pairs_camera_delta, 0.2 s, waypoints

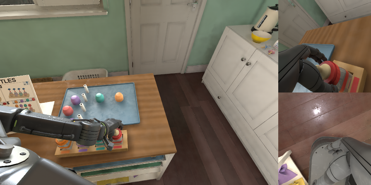R 273 682 684, -46 -14 88, 22 94 27, 81, tips 13 -10 103, 18 89 104, 3 90 105, -11 90 102, -24 88 86. L -108 191 637, 1 67 74, -49 65 -58, 56, tips 12 -5 105, 20 -73 105, 5 -74 105, -8 -33 56, -18 -32 50. Base. Head 22 48. Camera 1469, 0 -67 -74

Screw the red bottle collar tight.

R: position x=+0 y=+0 z=+0 thumb thumb_x=+0 thumb_y=+0 thumb_z=+0 index index_x=+0 index_y=+0 index_z=+0 | L: position x=+0 y=+0 z=+0 rotation rx=+0.2 ry=-0.6 rz=-0.1 grip=-1 thumb thumb_x=+0 thumb_y=+0 thumb_z=+0 index index_x=+0 index_y=+0 index_z=+0 middle middle_x=+0 middle_y=+0 middle_z=+0 ring ring_x=+0 ring_y=+0 ring_z=+0 little little_x=+0 little_y=+0 little_z=+0 | base forward=+0 left=+0 turn_left=+0.0 | head pan=+0.1 tilt=+0.0
